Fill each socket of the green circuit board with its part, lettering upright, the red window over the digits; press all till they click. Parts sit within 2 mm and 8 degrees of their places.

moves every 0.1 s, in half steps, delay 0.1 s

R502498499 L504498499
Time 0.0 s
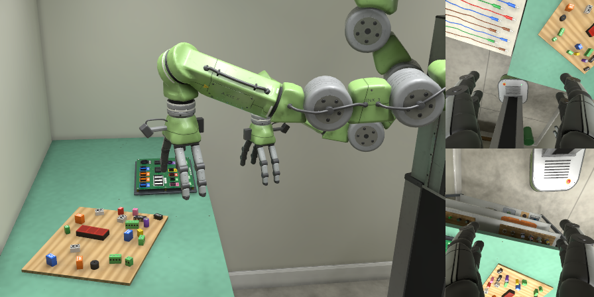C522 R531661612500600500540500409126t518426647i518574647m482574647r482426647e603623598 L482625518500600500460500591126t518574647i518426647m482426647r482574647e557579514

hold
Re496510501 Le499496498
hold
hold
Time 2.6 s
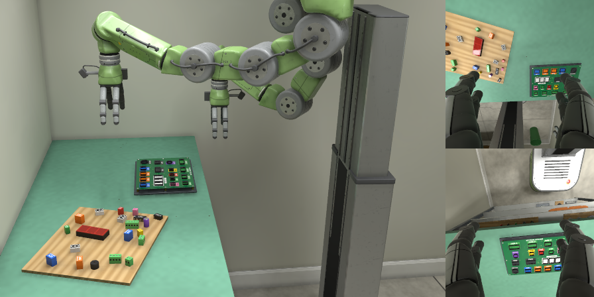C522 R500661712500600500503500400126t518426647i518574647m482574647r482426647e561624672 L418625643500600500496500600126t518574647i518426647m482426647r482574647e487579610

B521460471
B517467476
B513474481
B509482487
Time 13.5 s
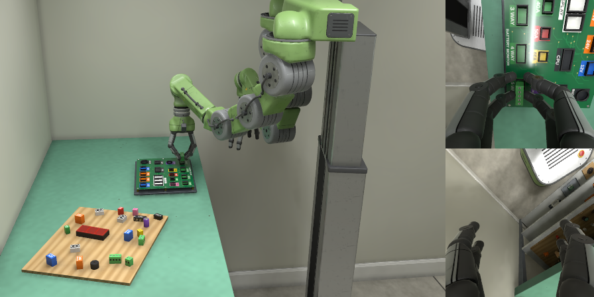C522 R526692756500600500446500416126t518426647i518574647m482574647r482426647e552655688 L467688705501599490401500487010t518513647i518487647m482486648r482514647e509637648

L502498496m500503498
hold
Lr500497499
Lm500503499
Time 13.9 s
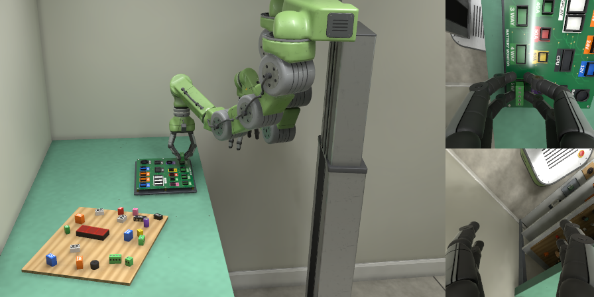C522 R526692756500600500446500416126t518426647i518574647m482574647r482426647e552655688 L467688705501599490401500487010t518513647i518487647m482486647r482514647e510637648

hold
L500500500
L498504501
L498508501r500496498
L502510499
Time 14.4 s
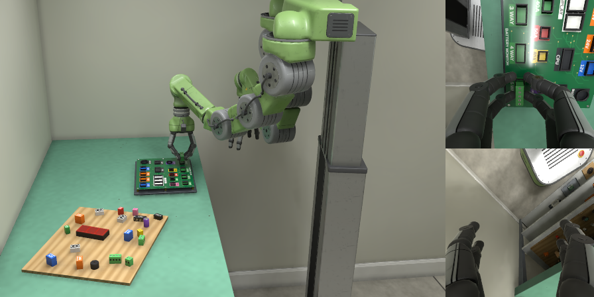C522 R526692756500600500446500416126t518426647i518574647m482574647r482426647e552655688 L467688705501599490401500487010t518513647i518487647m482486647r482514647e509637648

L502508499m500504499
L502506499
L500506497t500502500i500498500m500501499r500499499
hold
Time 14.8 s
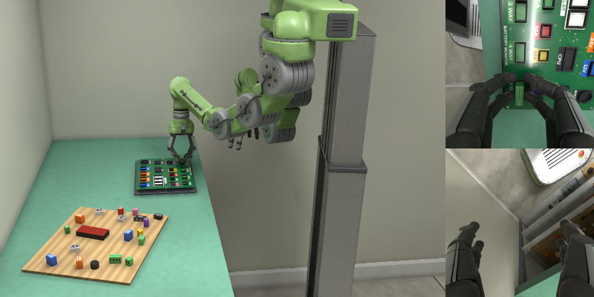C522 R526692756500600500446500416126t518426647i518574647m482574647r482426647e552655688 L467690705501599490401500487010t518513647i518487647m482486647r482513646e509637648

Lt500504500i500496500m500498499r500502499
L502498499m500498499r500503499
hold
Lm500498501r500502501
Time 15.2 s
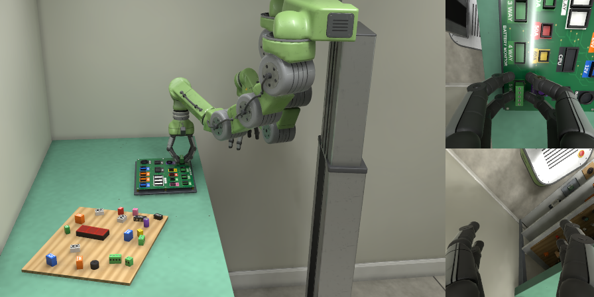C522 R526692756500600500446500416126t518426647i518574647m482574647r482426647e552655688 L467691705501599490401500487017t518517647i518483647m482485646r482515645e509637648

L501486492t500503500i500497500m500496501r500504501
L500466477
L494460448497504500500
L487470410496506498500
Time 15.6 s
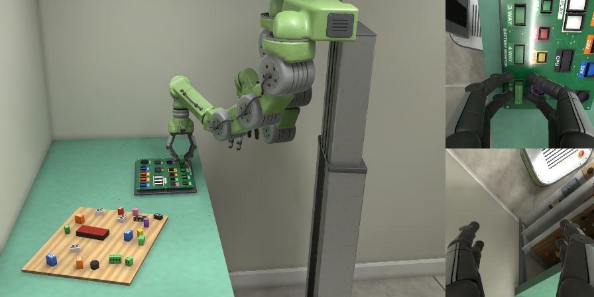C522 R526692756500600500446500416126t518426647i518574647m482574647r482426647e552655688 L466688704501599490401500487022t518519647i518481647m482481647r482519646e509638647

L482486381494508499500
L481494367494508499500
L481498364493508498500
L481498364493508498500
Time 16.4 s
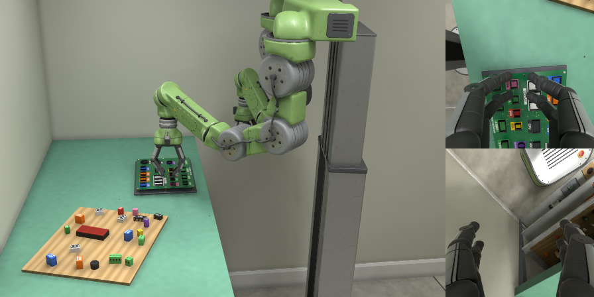C522 R526692756500600500446500416126t518426647i518574647m482574647r482426647e552655688 L458683651500599483400500498024t518520647i518480647m482480647r482520646e518642615

L479500365493508501500
L481500364492508499500
L481500364492508499500
L479500365493508501500
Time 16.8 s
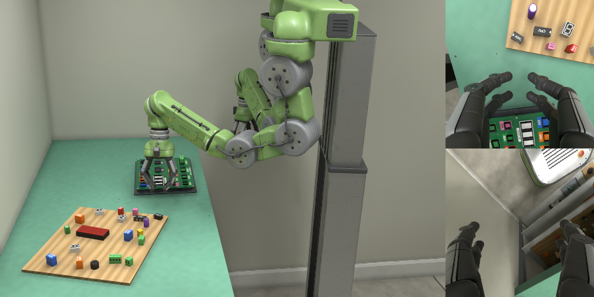C522 R526692755500600500446500416126t518426647i518574647m482574647r482426647e552655688 L454683624500598480400500503024t518520647i518480647m482480647r482520646e522643605

L480502370493508501500
L482506379493508501500
L487514400493508501500
L491522431
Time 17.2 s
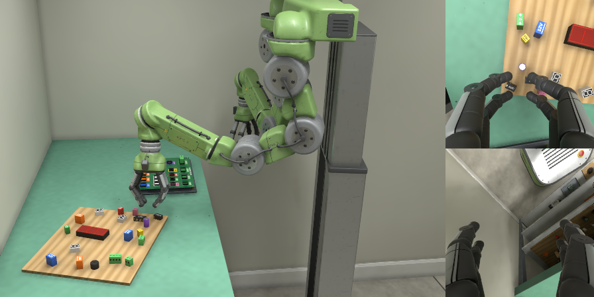C522 R526692755500600500446500416126t518426647i518574647m482574647r482426647e552655688 L450684601498597477400500508024t518520647i518480647m482480647r482520646e523644600

L496522463
hold
L502502496
hold
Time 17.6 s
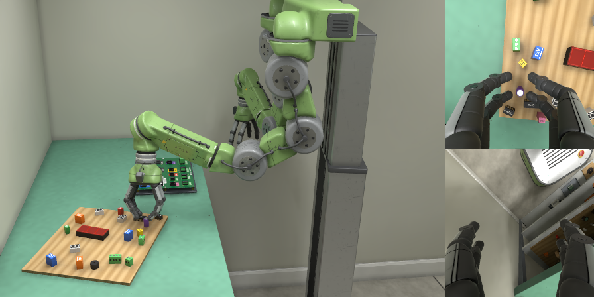C522 R526691755500600500446500416126t518426647i518574647m482574647r482426647e552655688 L448688591498597475401500510024t518520647i518480647m482480647r482520646e524647598

hold
hold
hold
L503500500
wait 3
L500508500
L498516501t500497500i500502500m500502500r500498500
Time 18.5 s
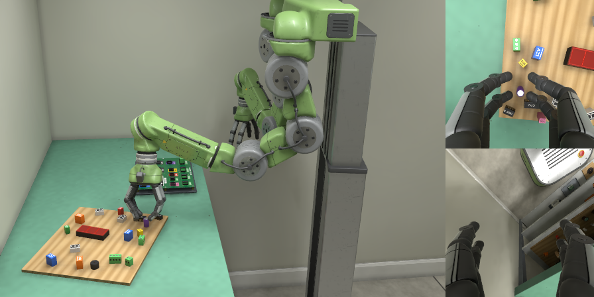C522 R526692755500600500446500416126t518426647i518574647m482574647r482426647e552655688 L449688591498597474401500510024t518520647i518480647m482480647r482520646e524647598

L500520503t500497499i500505499m500504499r500497499
L501518502t500494498i500510497m500509497r500491497
L502514499t500496500i500504500m500504500r500497500
L502508499r500498501
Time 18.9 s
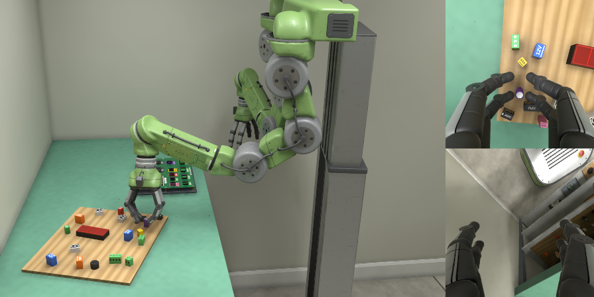C522 R526692755500600500446500416126t518426647i518574647m482574647r482426647e552655688 L448692592498597474401500510012t518515645i518487645m482486645r482515645e524649598

Lt500501500i500500501m500501500r500500501
Lt500498499i500506498m500506498r500494498
Lt500494497i500511495m500511495r500489495
L503496500r500490496
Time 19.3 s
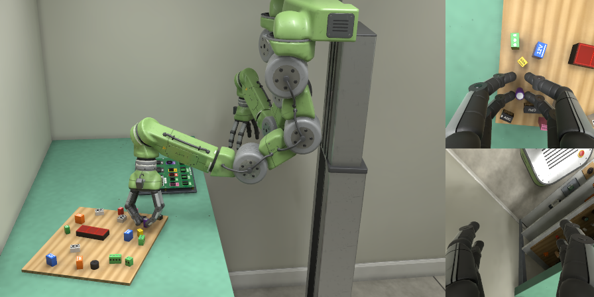C522 R526692755500600500446500416126t518426647i518574647m482574647r482426647e552655688 L448693592498597474401500510008t518514645i518489645m482486646r482515646e524649598

L501474504500502500500t500494498i500507497m500512496r500489496
L503450516500506500500t500497499
L503440552500518500500r500489496
L504446589500530500500t500504502i500495503m500503500r500497500
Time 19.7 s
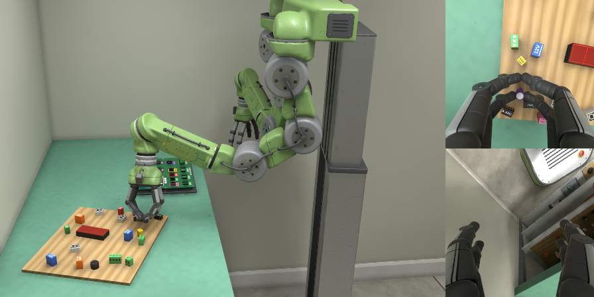C522 R526691755500600500446500416126t518426647i518574647m482574647r482426647e552655688 L448688593497597474401500512000t518509644i518496642m482487646r482514645e524647598

L504464617500540500500t500505503i500490504m500498501r500500501
L505484631500544500500
L506498636500546500500r500499501
L506500636503546500500i500498501r500498501
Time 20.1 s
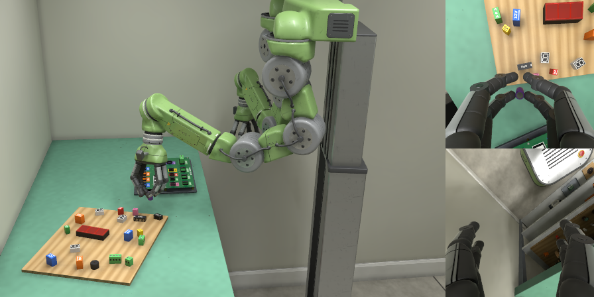C522 R526692755500600500446500416126t518426647i518574647m482574647r482426647e552655688 L448680615490596475407500537009t518513646i518488646m482485647r482515647e523643604

L505500637503546500500
L506500639503546500500
L506500639503546500500m500501500r500498499
L506498639503548500500
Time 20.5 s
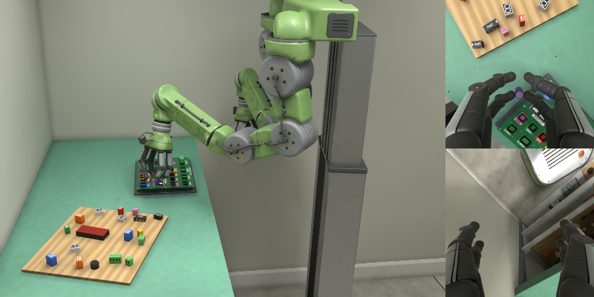C522 R526692755500600500446500416126t518426647i518574647m482574647r482426647e552655688 L449680648482596480427501568011t518514647i518486647m482485647r482515648e519641617

L507498640503548500500m500502500
L507498640503546500500
L507498640503546500500r500498499
L506500639503546500500m500503499
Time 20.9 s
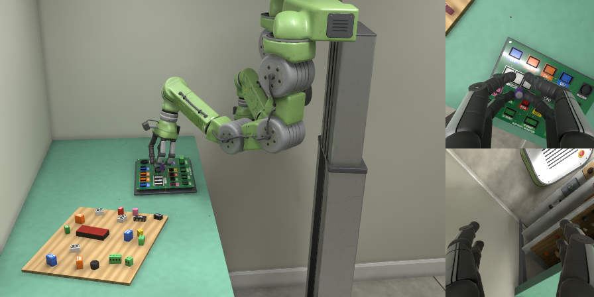C522 R526692756500600500446500416126t518426647i518574647m482574647r482426647e552655688 L450680673478597486450501587011t518514647i518486647m482485647r482514647e515639628

L507508630503544500500
L507516615503540500500r500499499
L505528580504528502500
L502532544504516502500m500503499
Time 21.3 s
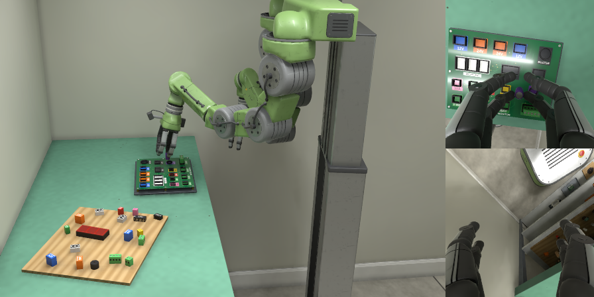C522 R526692756500600500446500416126t518426647i518574647m482574647r482426647e552655688 L451682701475597493479502598011t518514647i518486647m482485647r482514647e511632643

L501524514m500503498r500498499
hold
L500500497503500500500
hold
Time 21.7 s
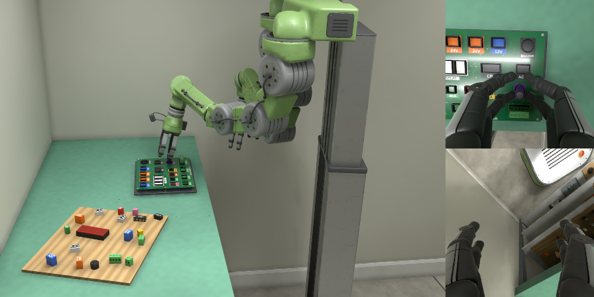C522 R526692756500600500446500416126t518426647i518574647m482574647r482426647e553655688 L451687707474597496486501599011t518514647i518486647m482486646r482515647e511632646

Lr500497499
L500500500
hold
L502502499m500503500
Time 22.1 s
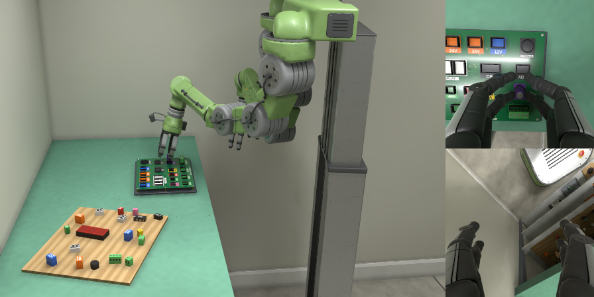C522 R526692756500600500446500416126t518426647i518574647m482574647r482426647e552655688 L451687707474597496486500599011t518514647i518486647m482486646r482515646e511632646

L502504496
L502506496
L502506499t500503500i500498500m500500499r500499499
L502506499
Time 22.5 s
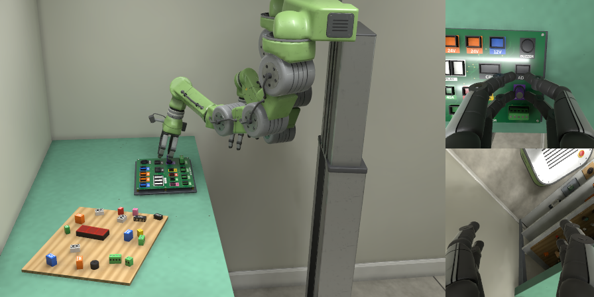C522 R526692756500600500446500416126t518426647i518574647m482574647r482426647e552655688 L451688707474597496486500599011t518514647i518486647m482486647r482515646e511633646

Li500498500m500499499r500500499
Lt500503500i500497500m500498500r500503500
Lm500497500r500504500
Lr500503501
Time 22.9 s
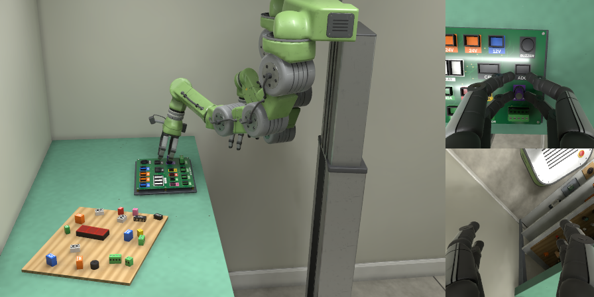C522 R526692756500600500446500416126t518426647i518574647m482574647r482426647e552655688 L451689707474597496486500599017t518517647i518484647m482484646r482515646e511633646

L502494496t500502500i500497500m500496500r500504501
L502470490500498500500t500505500i500494500m500494501r500507501
L502448478500494500500t500505500r500506500
L503452436500484503500
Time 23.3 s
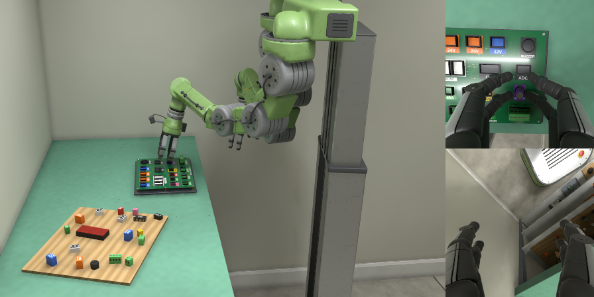C522 R526692756500600500446500416126t518426647i518574647m482574647r482426647e552655688 L451687707474597496486500599024t518521647i518480647m482480646r482520647e511633645

L504472389498472504500m500498500
L505488363497466505500
L504494358497464505500
L506500357497462505500
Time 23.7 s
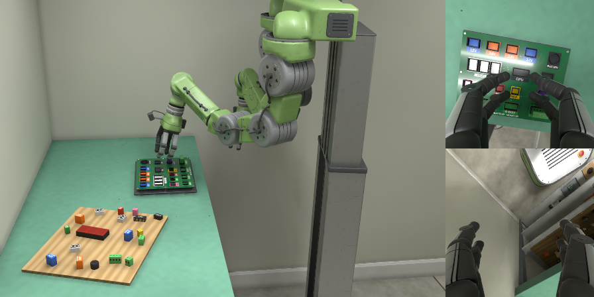C522 R526692755500600500446500416126t518426647i518574647m482574647r482426647e552655688 L452680684472596491467499594031t518524647i518476647m482476647r482524646e517639629

L504500358497462505500
L504500358494462505500
L504500358493462503500
L507500359493462503500
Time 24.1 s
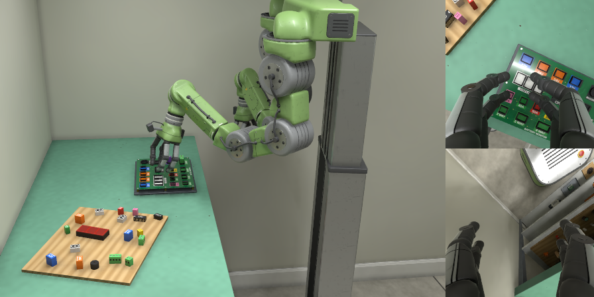C522 R526692756500600500446500416126t518426647i518574647m482574647r482426647e552655688 L452680659472595484446498584031t518524647i518476647m482476647r482524646e523643617

L507500359494462505500
L506502357494462505500
L506504360493464503500
L506512370494466502500
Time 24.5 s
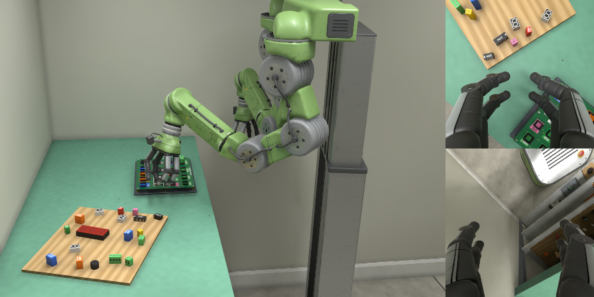C522 R526692755500600500446500416126t518426647i518574647m482574647r482426647e552655688 L453680626475593473424499565031t518524647i518476647m482476647r482524646e532646603

L504522384494468502500
L503534418494478502500
L502538455496488501500
L502528480497494500500
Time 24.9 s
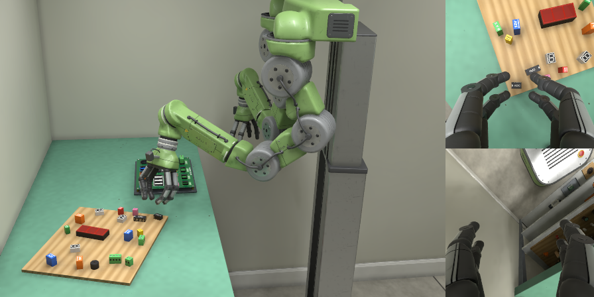C522 R526691755500600500446500416126t518426647i518574647m482574647r482426647e552655688 L454684606479592466414499550031t518524647i518476647m482476647r482524646e535648599

hold
hold
hold
L501514502
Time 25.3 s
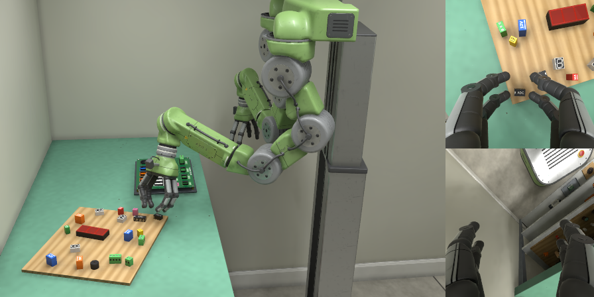C522 R526692755500600500446500416126t518426647i518574647m482574647r482426647e552655688 L454687604481591465412500548031t518524647i518476647m482476647r482524646e536650599

L501528502t500498500i500502500m500503500r500498500
L500534500500502500500t500497499i500505499m500505499r500496499
L502532499t500493498i500510497m500510497r500491498
L502522499t500496500i500504500m500504500r500497500
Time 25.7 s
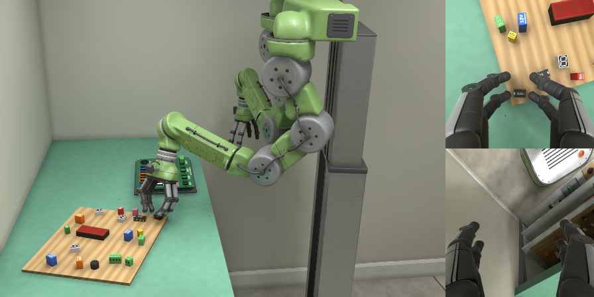C522 R526692755500600500446500416126t518426647i518574647m482574647r482426647e552655688 L454693604480591465413500549026t518522646i518479646m482479646r482522646e537652599

L502510499t500501501i500500501m500500501r500501501
L502506499t500499500i500502499m500504499r500497499
Lt500495498i500509497m500509497r500491497
Lt500493497i500511496m500512496r500489496
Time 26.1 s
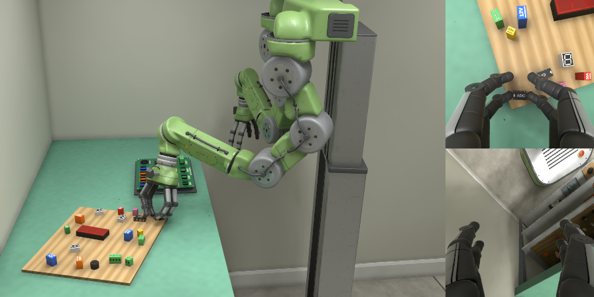C522 R526691755500600500446500416126t518426647i518574647m482574647r482426647e552655688 L454695604480591465413500549019t518519646i518484645m482482646r482519646e537653599

L500498500t500493498i500509497m500513496r500488497
L500478503t500496499
L499454511500502500500
L496438539500510500500t500507503i500489504m500499501r500500501
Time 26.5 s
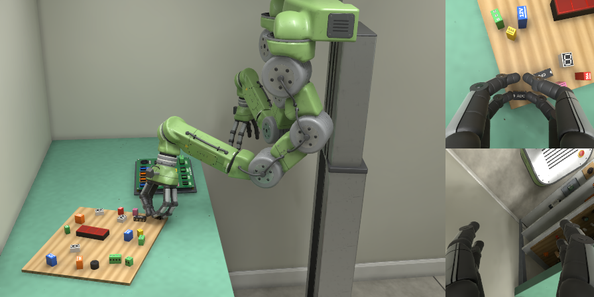C522 R526692755500600500446500416126t518426647i518574647m482574647r482426647e552655688 L454692605480591465413500549001t518511643i518494642m482483646r482518646e536651599

L494438572500520500500i500488505
L489456601498526501500m500499501
L487480618500530500500r500498500
L485494625500534500500
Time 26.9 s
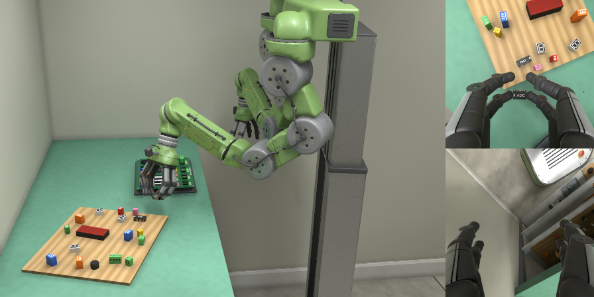C522 R526691755500600500446500416126t518426647i518574647m482574647r482426647e552655688 L452682618476591467419500559018t518518646i518483646m482481647r482520647e532647603

L484498628503534500500r500498500
L484500628503534500500
L484500628503534500500m500502500r500498499
L484498628503534500500
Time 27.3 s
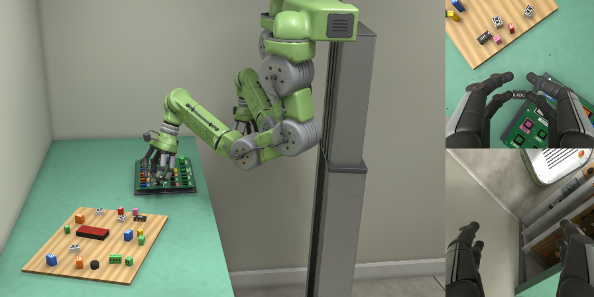C522 R526692756500600500446500416126t518426647i518574647m482574647r482426647e552655688 L448681648468591474438501578019t518518646i518482647m482481647r482519647e522645617

L486498627503534500500m500502499r500498499
L486498627501534502500m500503499r500498499
L484500628501536502500
L486500629503536500500m500503499
